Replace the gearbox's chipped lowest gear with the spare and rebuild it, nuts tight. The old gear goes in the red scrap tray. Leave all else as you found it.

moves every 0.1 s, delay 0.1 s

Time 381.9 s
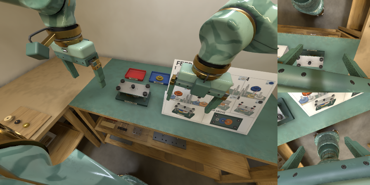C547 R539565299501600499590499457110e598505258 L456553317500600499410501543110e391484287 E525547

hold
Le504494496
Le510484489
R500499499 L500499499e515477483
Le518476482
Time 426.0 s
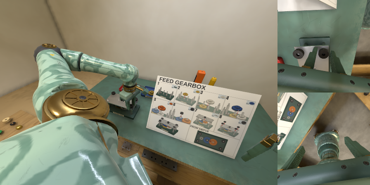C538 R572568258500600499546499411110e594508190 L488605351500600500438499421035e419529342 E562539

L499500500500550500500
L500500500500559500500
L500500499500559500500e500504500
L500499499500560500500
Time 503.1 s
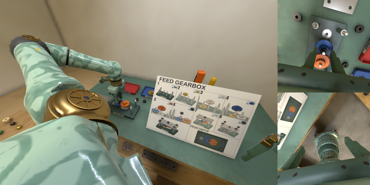C538 R572568258500600499546499411110e594508190 L468609369500600500538500592035e413521334 E562539

hold
L500499499500500500465
hold
hold
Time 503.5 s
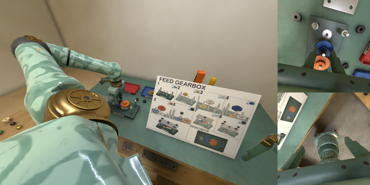C538 R572568258500600499546499411110e594508190 L468610369500600500538500592027e413521335 E562539

hold
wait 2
L500485500
L500472503
L502478514
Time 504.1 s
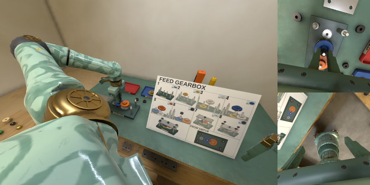C538 R572568258500600499546499411110e594508190 L468607369500600500538500592019e413520334 E562539

L505493527
L508511536
L508524538
L507531536
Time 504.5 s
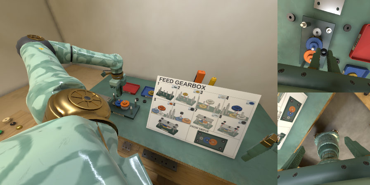C538 R572568258500600499546499411110e594508190 L470604379500600499538501592019e417522338 E562539

L506534532
L504534524
L503532516
L501523508
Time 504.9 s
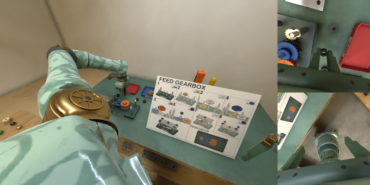C538 R572568258500600499546499411110e594508190 L473618393500600499538501592019e426531347 E562539

L500513503
L499507500
L499505499
L500503499
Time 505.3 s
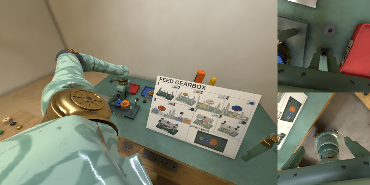C538 R572568258500600499546499411110e594508190 L473625395500600500538500592019e430535349 E562539

hold
hold
L500501500500500500515
hold
hold
